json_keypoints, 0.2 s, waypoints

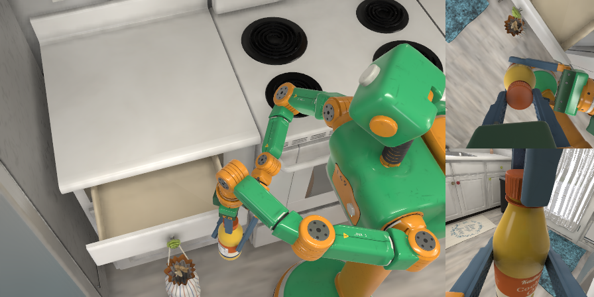R 404 -47 235, 69 64 -34, 68 -73 1, 61. L 391 -55 330, 0 -1 -100, -55 -84 1, 36. Camera 547 430 1450, -15 -52 -84, -96 29 -1
{"right": {"points": [321.0, -123.6, 275.5, 376.6, -17.5, 234.2, 431.8, -77.3, 235.2]}, "left": {"points": [391.2, -54.1, 450.5, 375.7, -78.7, 330.7, 406.6, -31.6, 330.3]}}

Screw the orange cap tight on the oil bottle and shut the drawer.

{"right": {"points": [321.7, -125.9, 275.2, 376.3, -20.7, 234.3, 427.4, -71.8, 235.0]}, "left": {"points": [390.2, -54.7, 450.3, 367.7, -87.2, 330.6, 412.6, -24.1, 330.1]}}
